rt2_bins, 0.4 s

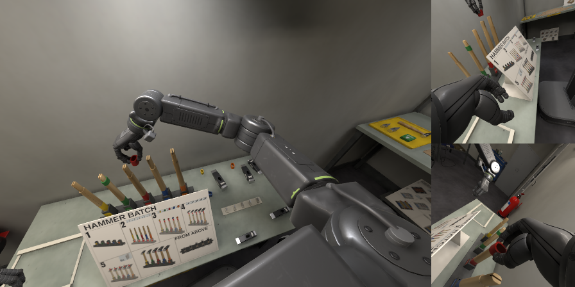R 514 81 402, -2 5 -100, 20 98 5, 15, tips 13 23 104, 20 52 105, 5 51 105, -9 36 47, -18 35 42. L 341 444 236, -34 -18 -92, -57 82 4, 23, tips 13 -21 105, 20 -58 105, 5 -57 105, -8 -34 55, -18 -33 49. Base. Head -25 44. Camera 128 -32 764, 65 -31 -70, -43 -90 0

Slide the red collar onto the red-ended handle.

0 152 157 105 118 126 139 253 128 128 128 128 128 128 128 128 128 128 128 128 128 128 128 128 128 128 128 128 128 181 128 128 128 128 128 128 128 128 128 128 128 128 128 128 128 128 128 128 128 128
